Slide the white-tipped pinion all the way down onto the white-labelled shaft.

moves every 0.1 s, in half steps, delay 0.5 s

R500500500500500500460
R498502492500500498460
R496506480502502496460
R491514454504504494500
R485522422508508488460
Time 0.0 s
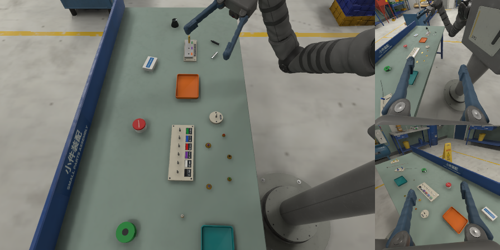C561 R511601370438541433424491565124e596644399 L584586223481541589597520511124e649624158

R480532392510510484460
R478538372512512480460e462502483
R477542362512514480500e450496483
R475544356512514478500e442484491
R475546354514514478500e438460515
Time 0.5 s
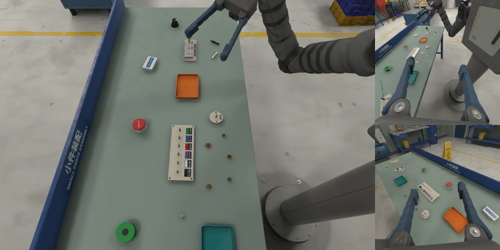C561 R510603367438543435425491566085e595644398 L584586223481541589597520511124e649624157

R475548354514514478500e429428537
R477550354514514478500e415398550
R477554354512514478500e397378542
R479558360512512478500
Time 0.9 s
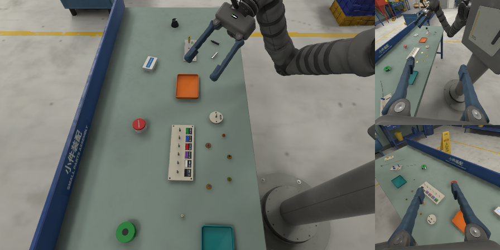C561 R507609347439554442429495570052e589644396 L584586223481541589597520511124e649624157

R478560368512514480500
R478560374512514480500
R478560376512514480500e382464408
R476560374512512480500e386456400
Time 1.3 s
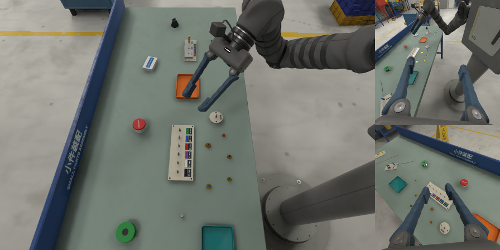C561 R502616324442565451434497575044e575630402 L584586223481541589597520511124e649624157

R476566372512512480500e390442396
R476572372512512480500e398438390
R476582376512514478500e412450382
R478588382512512480500e430468383
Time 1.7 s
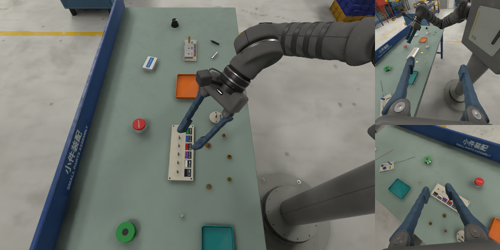C561 R499626301447576461440499580044e556619395 L584586223482541589597520511124e649624157

R480594398e454488399
R485592420e473502426
R491578448e489510458
R495558472e498510480
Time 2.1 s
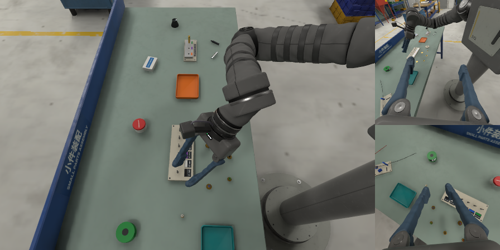C561 R496635283453583469445500583044e540611378 L584586223482541589597520511124e649624157

R498536486e500502494
R498520496e498496500
hold
hold
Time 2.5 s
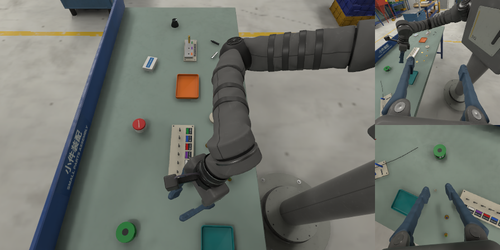C561 R493651267458587476449499586044e534609364 L584586223481541589597520511124e649624157

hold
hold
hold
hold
